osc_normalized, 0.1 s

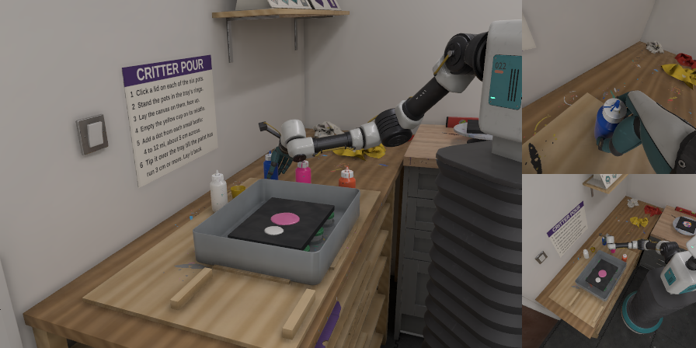R 385 -690 67, 38 -19 -91, -45 -89 0, 45, tips 15 17 124, 21 76 126, 4 77 125, -13 76 121, -27 78 109. Base. Camera 847 756 568, -27 -91 -32, -95 30 -4

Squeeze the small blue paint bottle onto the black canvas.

[0.000, 0.000, 0.000, 0.000, 0.000, 0.000, 0.37, 0.000, -0.007, -0.002, 0.000, 0.022, -0.002, 0.000, 0.027, -0.002, 0.000, 0.012, 0.000, 0.000, 0.006, 0.000, 0.000, 0.000, 0.000]
